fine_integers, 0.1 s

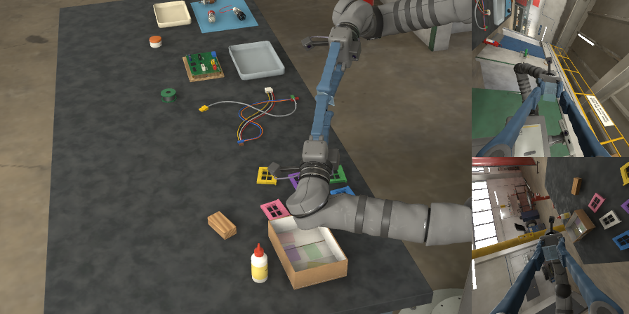R 556 0 1131, 46 81 -35, -22 -28 -93, 28. L 571 41 1116, -33 -88 34, 22 28 93, 42. Camera 888 1160 1852, -8 -80 -60, -99 14 -5
55616,-45,113143,-18674,5466,-3124,2814,57066,4148,111565,12200,-1513,-4016,4182

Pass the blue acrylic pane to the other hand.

55483,-2372,112796,-18911,6660,-2975,2220,58397,7564,110999,12208,-1517,-4004,4182
